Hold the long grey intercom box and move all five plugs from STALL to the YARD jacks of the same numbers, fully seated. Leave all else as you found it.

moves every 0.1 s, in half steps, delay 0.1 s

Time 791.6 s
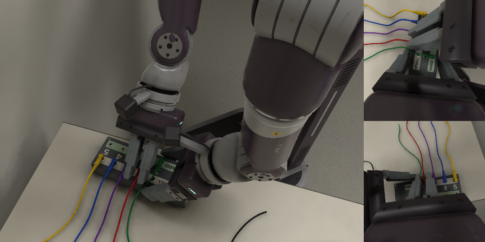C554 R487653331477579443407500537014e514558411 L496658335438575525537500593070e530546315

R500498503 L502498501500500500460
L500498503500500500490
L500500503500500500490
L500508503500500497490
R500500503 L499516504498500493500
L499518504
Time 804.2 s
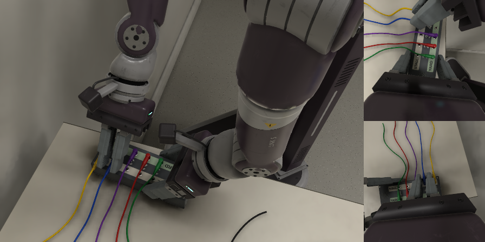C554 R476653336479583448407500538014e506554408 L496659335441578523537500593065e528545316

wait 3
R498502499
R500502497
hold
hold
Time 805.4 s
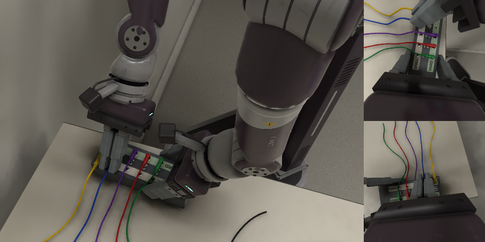C554 R476654336479582448407500538007e506554408 L496659335442578523537501593065e528545316

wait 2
R500496500
R499492502
R500488503
R502486501
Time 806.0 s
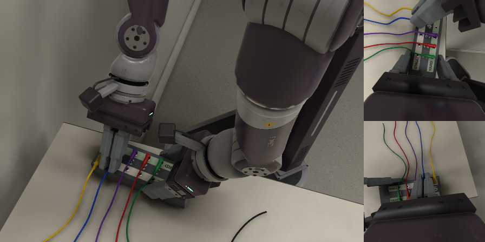C554 R476653336479582448407500538007e506554408 L496659335442578523537501593065e528544316

R500484500
R498484499
R499486502
R500486503
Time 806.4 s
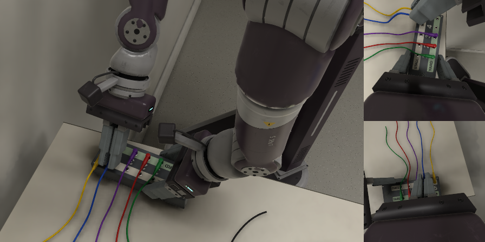C554 R476650336479582448407500538007e506551408 L496659335442578523538501593065e528545316

R506492518 L500518503
R512500533500500500500 L500512503
R514504534
R512504530
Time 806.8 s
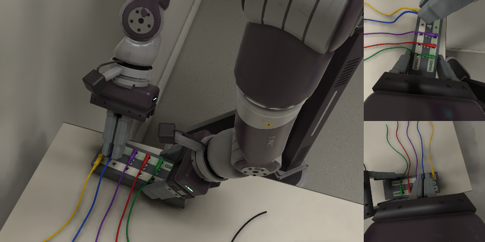C554 R478649340479582447407500538007e508549412 L496659335442578523538501593065e528544316

R506504518
R501504508
hold
hold
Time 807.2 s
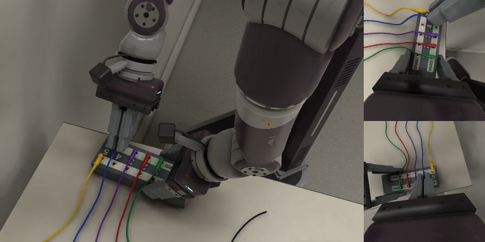C554 R479649344479582447407500538007e509550416 L496659335442578523538501593065e528544316

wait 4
R502498501
hold
hold
R499500502
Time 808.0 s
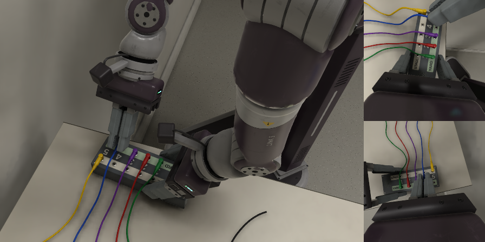C554 R479649344479582448407500538007e510550416 L496659335442578523538500593065e528544317

hold
R500502500
R502504501
R500508503
R500512503
R500516503
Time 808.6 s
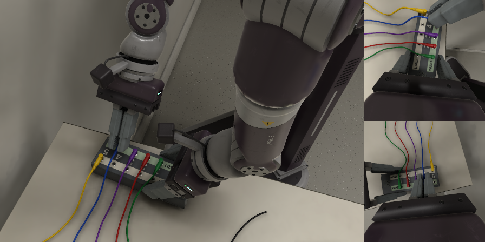C554 R479650344479582447407500538007e510551417 L496659335443579523538500593065e527544317

R500520503
R499522504
R501522506
R501524506
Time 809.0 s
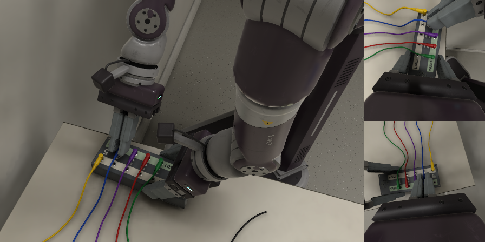C554 R479653344479582447407500538007e510554417 L496659335443579523538501593065e527544317

R499522504
hold
hold
R500510503
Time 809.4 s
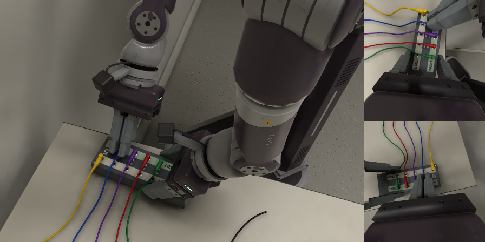C554 R479654344478582447407500538007e510555417 L496659335443579523538501593065e527544317

R500504503503500500510
R500502503501500498507
R500502503500500500500
hold
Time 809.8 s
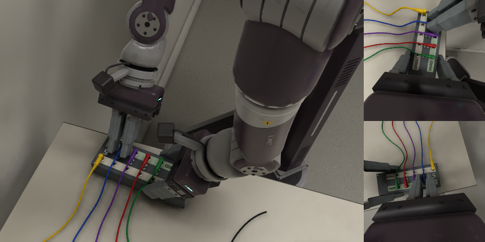C554 R479654344479582447407501538014e510555417 L496659335443579523538500593065e527544317

R500496500
R497488495 L500518503500498497500
R494478488 L500522503499498494500
R487478482 L500524503
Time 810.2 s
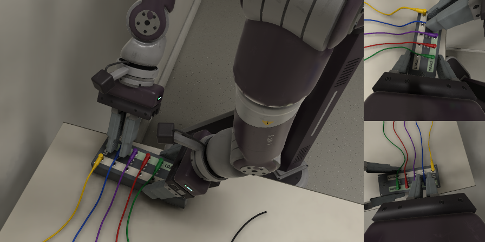C554 R479652343478582447407500538014e510554417 L496659335443579523538500593065e527544317

R478486480
R467494484
R460498486
R467508489
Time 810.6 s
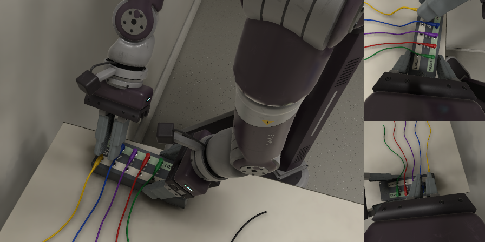C554 R474650340479582447407500538014e506551413 L496659335443579523538500593065e527544317

R481516492
R492518497
R497514498
R500512500
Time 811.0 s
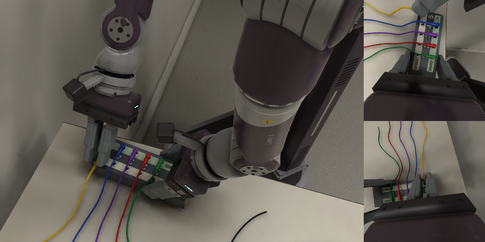C554 R470653338479582447407500538014e503554411 L496659335443579523538500593065e527544317

hold
hold
hold
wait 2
R498500496
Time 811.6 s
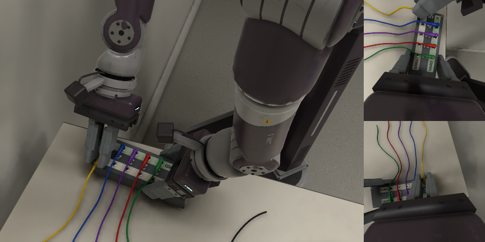C554 R470654338478582447407500538014e503555411 L496659335443579523538501593065e527544317

hold
hold
hold
R498500499500502500486
hold
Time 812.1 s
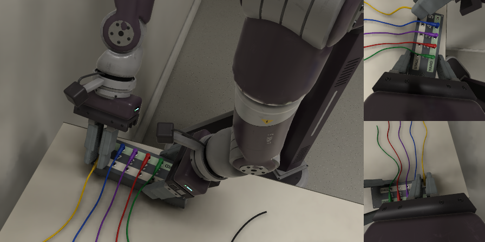C554 R470654338478582447407500538014e503555410 L496659335443579523537501593065e527544317

R499502502500500500500
hold
R499500502
R500496503
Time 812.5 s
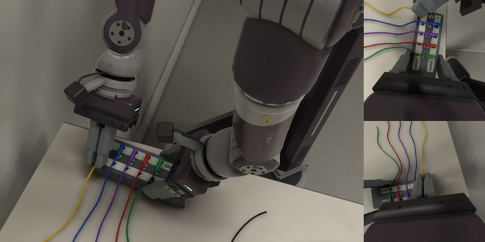C554 R470654338478582447408500538007e504555411 L496659335443579523537501593065e527544317

R500492503
R500488503
R500486503
hold
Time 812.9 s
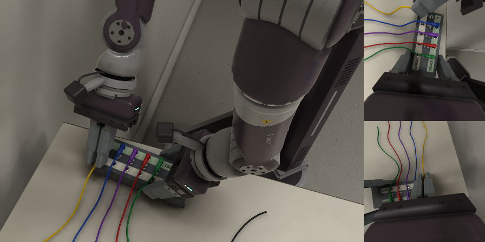C554 R470653338478582447408500538007e504555411 L496659335443579523538501593065e527544317

hold
hold
R500494500
R498488499
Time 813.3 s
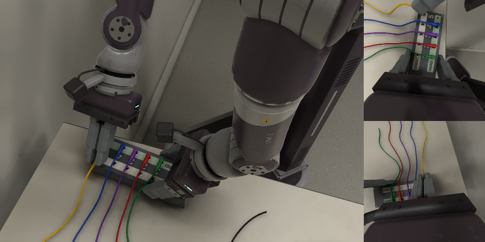C554 R470652338478582447408500538007e504554411 L496659335443579523538501593065e527544317

R499484502
R499484504 L499522502
R506492518 L500514503501498498500
R512498530 L500506503502498501500
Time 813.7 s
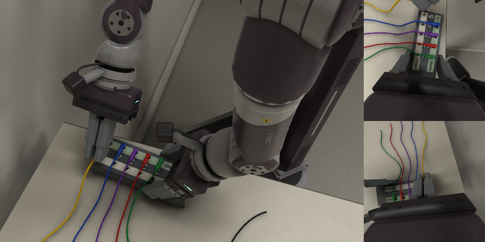C554 R470649339478582447408500538007e504550411 L496659335443579523538501593065e527544317

R514504534 L500504503
R513506531
R509504520
hold
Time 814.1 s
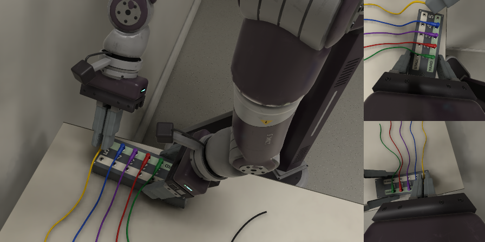C554 R473649345478582447408500538007e507551418 L496659335443579523538501593065e527544317

hold
hold
hold
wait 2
R502498504
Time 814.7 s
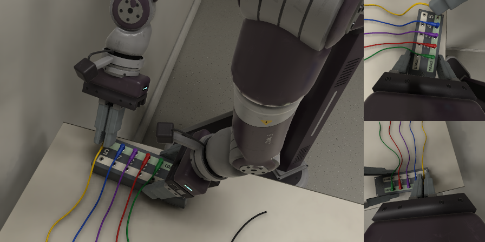C554 R473650346478582447408500538007e507551419 L496659335443579523538501593065e527544317

hold
hold
R500500503
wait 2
R500500503496500502500
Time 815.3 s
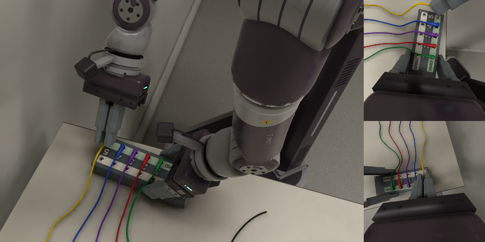C554 R473650346478582447408500538007e507551419 L496659335443579522537501593065e527544317

R500500503495500503500
R502504501496500502500
R502512501
R500518503
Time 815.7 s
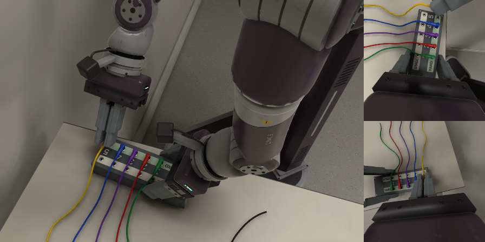C554 R473650346477580445408500538007e508554421 L496659335443579522537501593065e527544317

R501520506
R501522506
R501526506
R501522506
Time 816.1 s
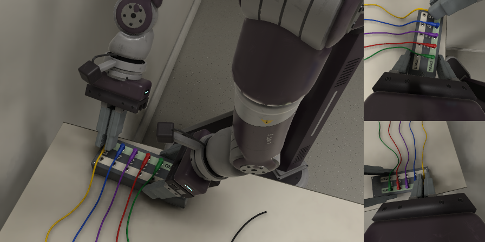C554 R473653346477580444408500538007e508557422 L496659335443579522537501593065e527544317

hold
R501514506
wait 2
R501508506 L500500500505500507500
R500502503 L502494501507500511500
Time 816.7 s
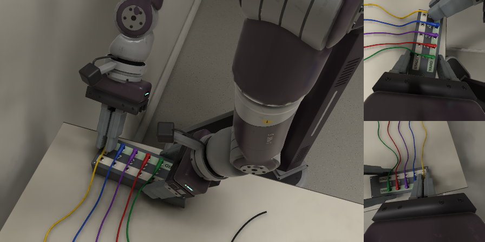C554 R473653346477580444408500538007e508558422 L496659336443579522537501593065e527544317

R500500503 L502494501507498511500
R502500504500500500510 L503494500502498507519
R501500506500500500507 L502494501
hold
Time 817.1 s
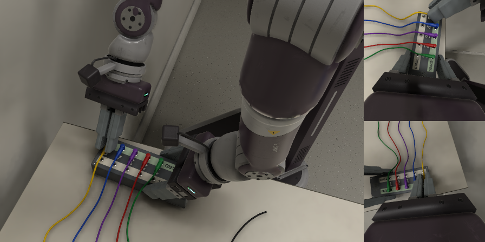C554 R474654346477580445408500538018e508557422 L496659335439576524537500593069e529545315

hold
R500496503 L502498501
R502482504 L512486497
R505464509500500500516 L525472492
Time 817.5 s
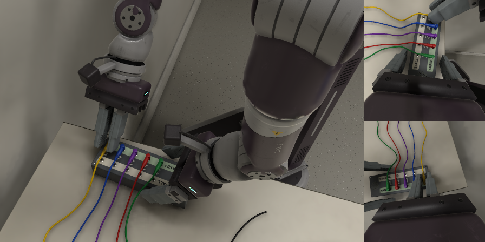C554 R473653346477580445408500538014e508557422 L497658335438575524537500593084e530545315

R515442517 L540452488
R523426523 L548434485
R531418525 L552426483
R537420524 L551426484
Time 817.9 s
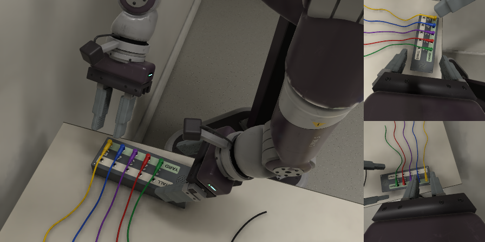C554 R476642349477580445408500538030e510546425 L504648332438575524537501593084e539536313

R529438518 L540440488
R518460512 L526460493
R508482506 L511482496
L503494500
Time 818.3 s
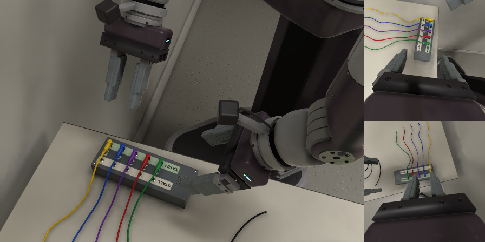C554 R482629352477580445408500538030e514532429 L513636329438575524537501593084e550523314

hold
R500498503 L500498503
hold
hold
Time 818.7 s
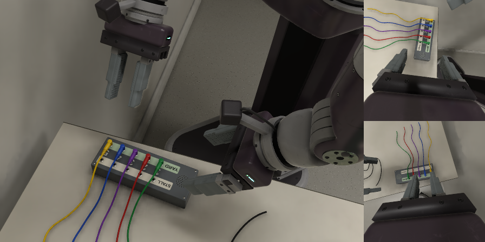C554 R482628352477580445408500538030e514531429 L513635328438575524537500593084e550522315

hold
hold
hold
hold
